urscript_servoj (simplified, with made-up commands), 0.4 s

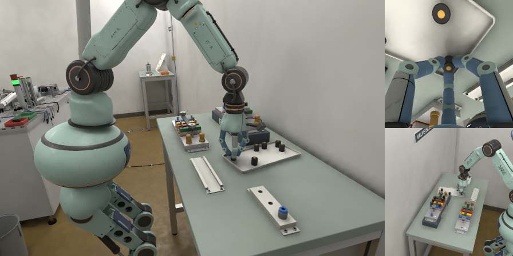R joints 29 35 103 7 35 137, 418 -242 29, 0 0 -100, -99 -15 0, 13, tips 0 -15 146, 13 7 146, -13 7 146. Torso joints 267. Base. Camera 125 -886 390, 22 91 -35, 97 -25 -4
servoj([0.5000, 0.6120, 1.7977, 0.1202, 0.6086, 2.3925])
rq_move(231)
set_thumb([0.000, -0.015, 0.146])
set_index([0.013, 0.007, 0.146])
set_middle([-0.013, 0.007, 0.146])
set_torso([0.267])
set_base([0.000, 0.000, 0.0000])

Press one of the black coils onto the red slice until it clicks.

servoj([0.5003, 0.6056, 1.7985, 0.1192, 0.6139, 2.3933])
rq_move(255)
set_thumb([0.000, 0.002, 0.136])
set_index([-0.009, -0.005, 0.132])
set_middle([0.009, -0.005, 0.132])
